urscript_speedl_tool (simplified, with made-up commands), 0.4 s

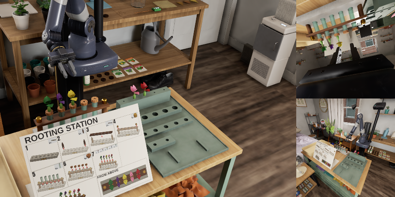R -270 824 1312, 50 37 -79, 84 0 54, 30. Base. Camera 1019, 5 58 82, 100 -8 0

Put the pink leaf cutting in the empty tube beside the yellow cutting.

speedl(in_tool([-0.004, 0.206, 0.029, 0.00, 0.00, 0.00]), a=5)
rq_move(185)
set_base([0.000, 0.000, 0.000])
